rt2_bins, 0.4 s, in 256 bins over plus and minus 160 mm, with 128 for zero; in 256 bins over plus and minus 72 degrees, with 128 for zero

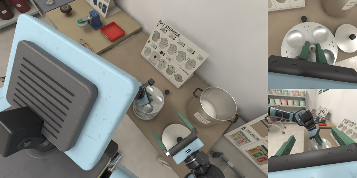R 354 -273 352, 39 92 -7, 89 -36 28, 110. L 484 -146 180, 43 -38 -82, -66 -75 0, 20. Base. Camera 207 -203 852, 36 22 -91, 55 -83 2

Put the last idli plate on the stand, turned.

0 128 128 128 128 128 128 0 128 127 106 128 128 128 232 128 128 128
